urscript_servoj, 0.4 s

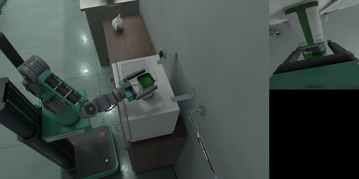R joints 46 -31 47 111 -67 -22 146, 557 -95 1258, 97 21 8, -21 98 0, 110. Torso joints 541. Camera 367 -656 2020, 11 56 -82, 96 -27 -5
servoj([0.8042, -0.5492, 0.8223, 1.9457, -1.1640, -0.3917, 2.5562])
rq_move(0)
set_torso([0.541])

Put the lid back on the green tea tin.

servoj([0.8099, -0.5576, 0.8837, 1.9029, -1.1950, -0.4064, 2.5335])
